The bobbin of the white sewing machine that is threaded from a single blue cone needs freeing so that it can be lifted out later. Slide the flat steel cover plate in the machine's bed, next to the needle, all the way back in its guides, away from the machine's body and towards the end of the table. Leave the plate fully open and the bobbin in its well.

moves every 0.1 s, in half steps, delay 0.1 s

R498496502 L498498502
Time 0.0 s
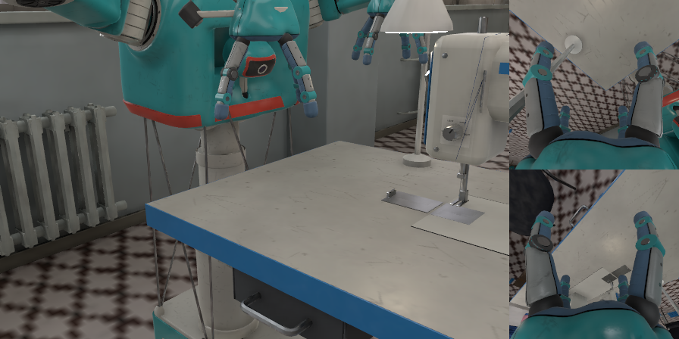C518 R499527401500600500571500571126t500427623i572500623m500572623r428500623e430484413 L562521491501600499430500429126t500573623i573500623m500427623r427500623e600478552

Rt500506503i497500501m500497501r503500501
Rt500526508i483500506m500483506r517500506
Rt500554507i465500509m500465509r535500509
Rt500574494i454500507m500454507r546500507
Rt500572480i458500502m500458502r542500502
Rt500546480
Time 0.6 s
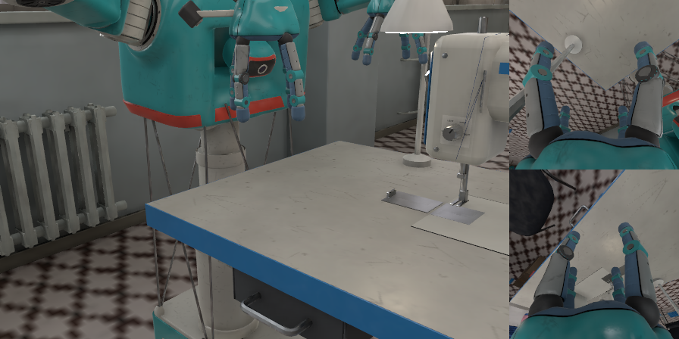C518 R499527401500600500571500571057t500476632i546500632m500546632r454500632e430484413 L562521491501600499430500429126t500573623i573500623m500427623r427500623e600479552

Ri490500499m500490499r509500499
Rt500505496i497500499r503500499
Rt500499500i495500493m500493493r505500493
Rt500490506i491500478m500491477r508500479
Rt500486507i498500465m500493464r502500465
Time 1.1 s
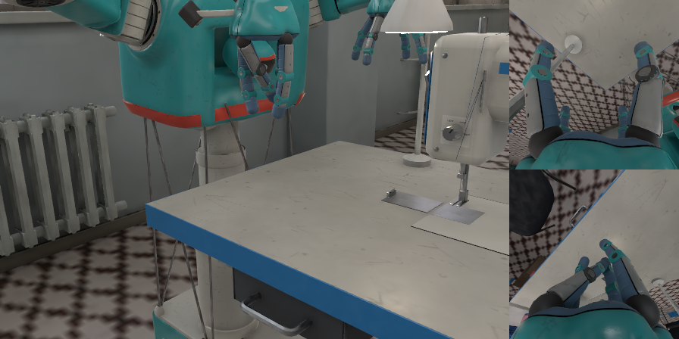C518 R499527401500600500571500571000t500518615i519500630m500523631r481500630e430484413 L562521491501600499430500429126t500573623i573500623m500427623r427500623e600479552

Rt500485507i505500469m500499465r496500469
Rt500487506i509500480m500497475r492500480
Rt500495502m500501488
Rt500496502i503500496m500502496r496500496
Rr498500498
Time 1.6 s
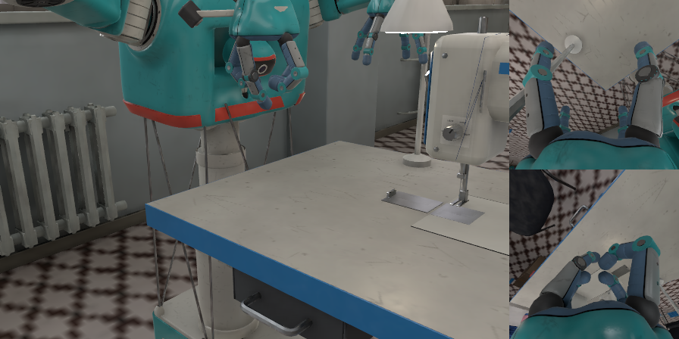C518 R499527401500600500571500571002t500503622i518500592m500518594r483500593e430484413 L562521491501600499430500429126t500573623i573500623m500427623r427500623e600479552

R509510512498496498500t500498501i501500499
R523528527492490494500
R538544542488482493500
R553556558486476491500
R563562565483474489500
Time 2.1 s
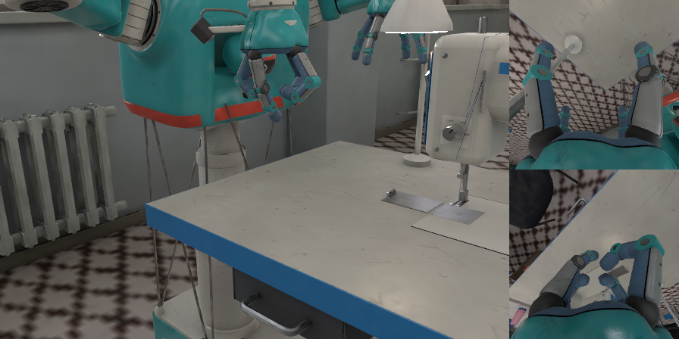C518 R504533405503600495565502576006t500500623i519500591m500519591r481500591e432486412 L562521491501600499430500429126t500573623i573500623m500427623r427500623e600479552

R567560567483474487500
R567556567483474487500
R571552567481474487500e564528505
R575548567481474487500
R579544565483474489500
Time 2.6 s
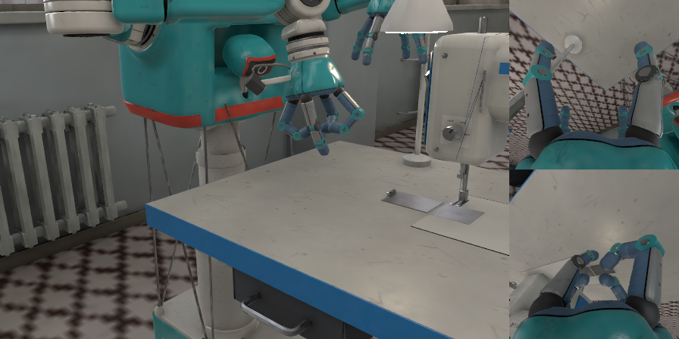C518 R523549422516597482546509588006t500500623i519500591m500519591r481500591e446495412 L562521491501600499430500429126t500573623i573500623m500427623r427500623e600479552

R581542562483474489500
R585540558483474487500
R580536546483478489500
R571534531488482491500
R557528513492488494500
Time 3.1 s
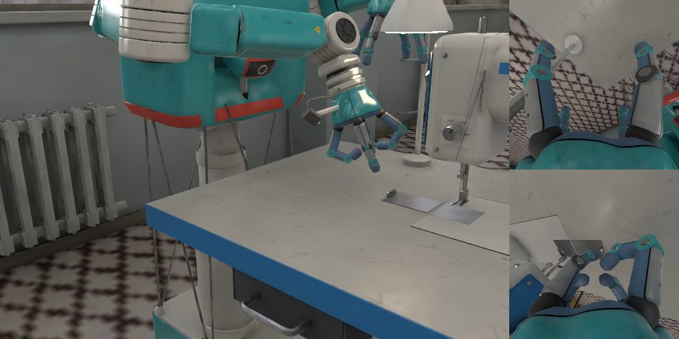C518 R546561437531591472526520595006t500500623i519500591m500519591r481500591e467504418 L562521491501600499430500429126t500573623i573500623m500427623r427500623e600479552

R540524498
R522514495
R506504498
hold
hold
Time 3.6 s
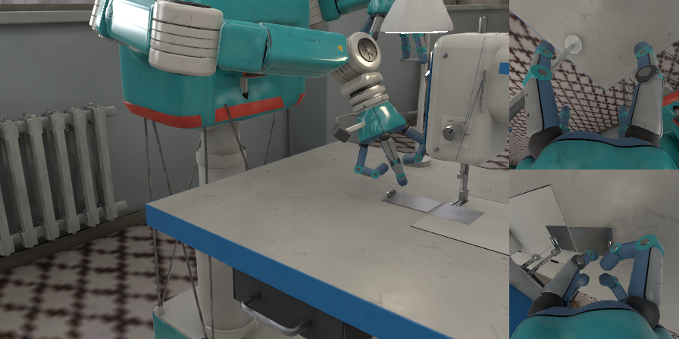C518 R556567438535589471521523595006t500500623i519500591m500519591r481500591e474508422 L562521491501600499430500429126t500573623i573500623m500427623r427500623e600479552

hold
hold
R498494502
hold
hold
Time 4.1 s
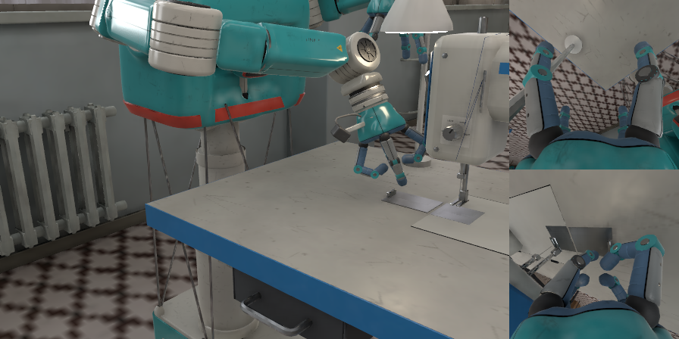C518 R556567438535589471521523595006t500500623i519500591m500519591r481500591e474508422 L562521491501600499430500429126t500573623i573500623m500427623r427500623e600479552

hold
R496512498
R494524496
R494524500
R496514504
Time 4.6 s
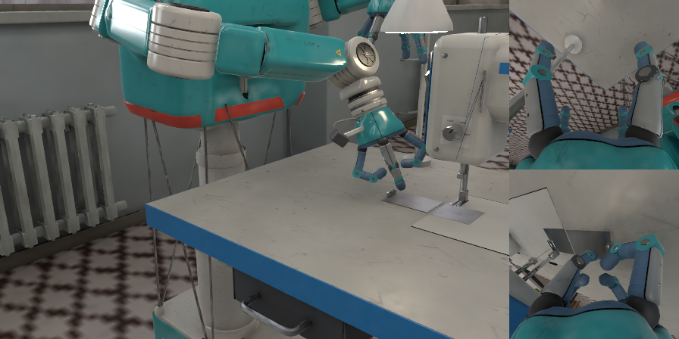C518 R555569437535589471521523595006t500500623i519500591m500519591r481500591e473509422 L562521491501600499430500429126t500573623i573500623m500427623r427500623e600479552

R490506508
R483500515
R475498525 L498496500
R467496533
R460496540
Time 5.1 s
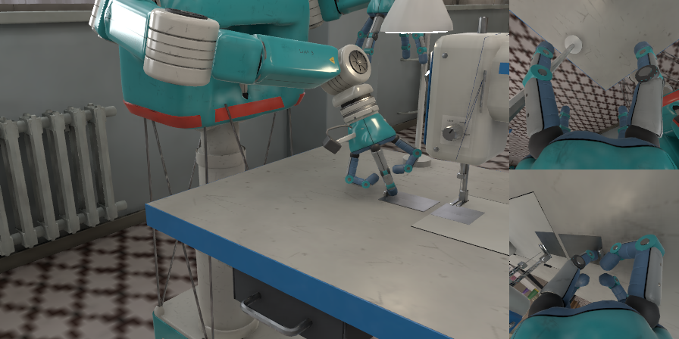C518 R552572441535589471521523595006t500500624i519500591m500519591r481500591e472511421 L562521491500600499430500429126t500573623i573500623m500427623r427500623e600479552

R454496544e490498494
R456496544t500501499e492500496
R460496540e494504498
R467498531e496504498
R477498523e498502498
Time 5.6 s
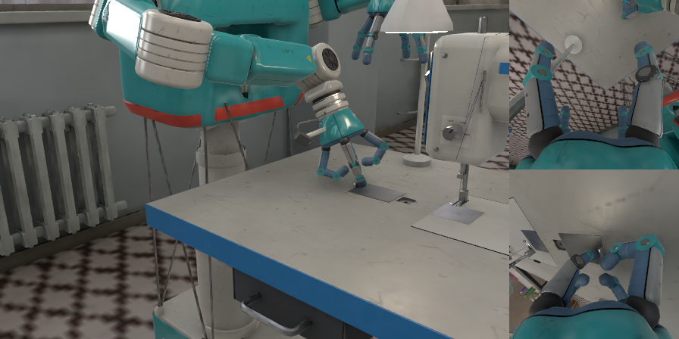C518 R541572451535589471521523595007t500499624i519500591m500519591r481500591e470511420 L562521491501600499430500429126t500573623i573500623m500427623r427500623e600478552

R489496513
hold
R496498504502500500500t500502499
Rt500503499
R498496502500500500500
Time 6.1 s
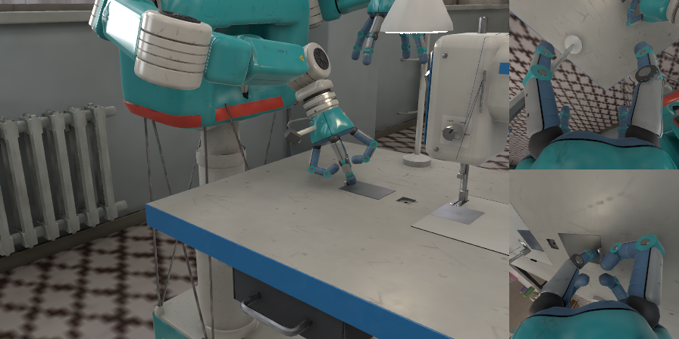C518 R538572454535589470521523595007t500499624i519500591m500519591r481500591e469512420 L562521491500600499430500429126t500573623i573500623m500427623r427500623e600479552

R500488500t500504498
R502474498
R500454498
R494436498t500499500
R484422503
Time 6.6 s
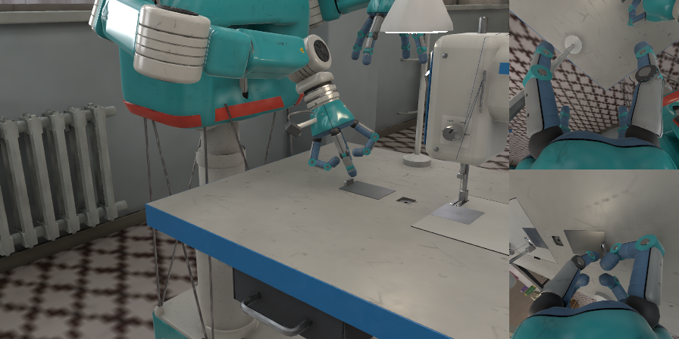C518 R538567454535589471521523595004t500502622i519500591m500519591r481500591e469509420 L562521491501600499430500429126t500573623i573500623m500427623r427500623e600478552

R476416507
R476430505
R482450505
R490472502
hold
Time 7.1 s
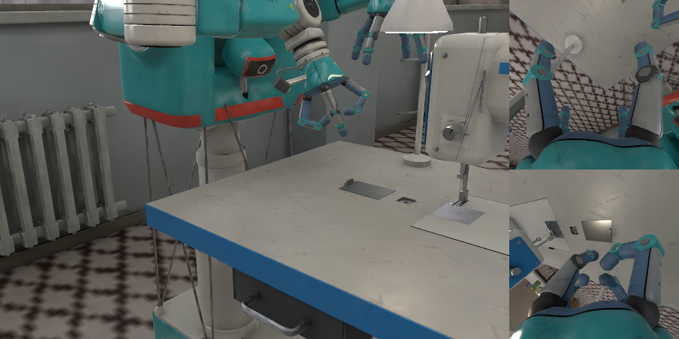C518 R534549455535589471521523595006t500500623i519500591m500519591r481500591e466498418 L562521491501600499430500429126t500573623i573500623m500427623r427500623e600478552

hold
hold
hold
Rt500499501i500500501r500500501
Rt500489504i503500509m500503509r497500509
